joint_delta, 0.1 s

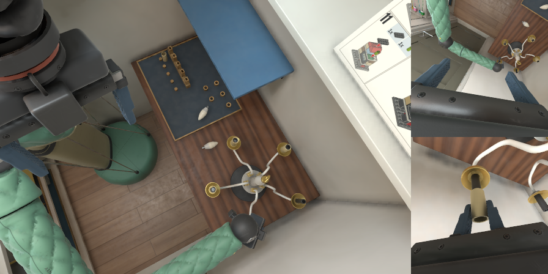R joints 35 61 -41 99 42 -76 61, 815 -576 262, 41 -25 -88, 53 85 1, 28. L joints 124 2 -71 91 126 -89 43, 464 -316 933, -6 -28 -96, 83 51 -20, 110. Torso joints 915. Base. Camera 601 -400 1215, 5 24 -97, 99 -11 2

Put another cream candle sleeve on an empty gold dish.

R493495498493493510501496 B500500500
